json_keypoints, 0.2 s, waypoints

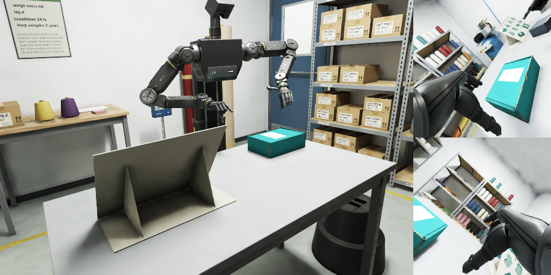R 366 -108 989, 66 16 -73, 71 16 68, 61, tips 13 -11 103, 13 89 104, 6 37 62, -9 34 55, -18 33 50. L 352 264 996, 32 -15 -94, -83 44 -35, 81, tips 13 10 103, 17 -86 105, 3 -90 105, -11 -90 102, -24 -88 86. Base. Camera 1536 -723 1281, -88 37 -29, 40 91 -5
{"right": {"points": [286.5, -128.1, 1076.5, 337.3, -115.1, 961.2, 395.1, -101.8, 1016.7], "thumb": [12.8, -10.8, 103.1], "index": [12.8, 89.4, 103.7], "middle": [5.6, 36.6, 62.1], "ring": [-8.7, 33.9, 55.1], "little": [-18.2, 32.9, 49.8]}, "left": {"points": [314.1, 281.7, 1108.6, 310.5, 285.7, 978.6, 393.8, 241.7, 1013.8], "thumb": [12.7, 10.3, 103.3], "index": [17.4, -85.9, 105.3], "middle": [3.4, -90.0, 105.0], "ring": [-10.7, -89.8, 101.9], "little": [-23.6, -87.8, 85.8]}, "base": [0.0, 0.0, 0.000]}

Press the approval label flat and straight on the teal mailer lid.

{"right": {"points": [287.2, -134.2, 1078.9, 336.6, -122.0, 962.9, 394.7, -107.6, 1017.4], "thumb": [12.9, -10.2, 103.6], "index": [12.9, 89.4, 103.9], "middle": [5.6, 36.6, 61.7], "ring": [-8.8, 34.0, 54.4], "little": [-17.5, 33.0, 49.1]}, "left": {"points": [304.1, 294.5, 1113.2, 302.7, 295.6, 983.1, 386.4, 254.6, 1020.7], "thumb": [12.7, 10.2, 103.3], "index": [17.5, -88.7, 104.7], "middle": [3.5, -89.4, 105.7], "ring": [-10.6, -90.0, 102.2], "little": [-23.6, -87.3, 86.2]}}
